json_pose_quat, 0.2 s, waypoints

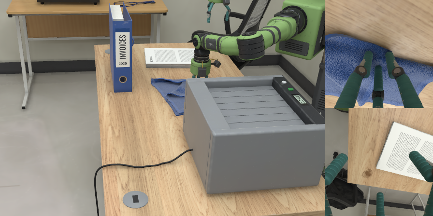R 474 53 226, 0 0 -100, 0 100 0, 102. L 327 412 22, 0 0 -100, -99 -14 0, 26. Camera -484 1851 839, 50 -72 -48, -81 -58 4
{"right": {"position": [0.474, 0.053, 0.226], "rotation": [0.000, 0.000, 1.000, 0.000], "gripper": 0.102}, "left": {"position": [0.327, 0.412, 0.022], "rotation": [0.001, 0.756, -0.655, -0.001], "gripper": 0.026}}

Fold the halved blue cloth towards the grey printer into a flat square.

{"right": {"position": [0.474, 0.054, 0.225]}, "left": {"position": [0.329, 0.413, 0.021], "rotation": [0.001, 0.756, -0.654, -0.001], "gripper": 0.018}}
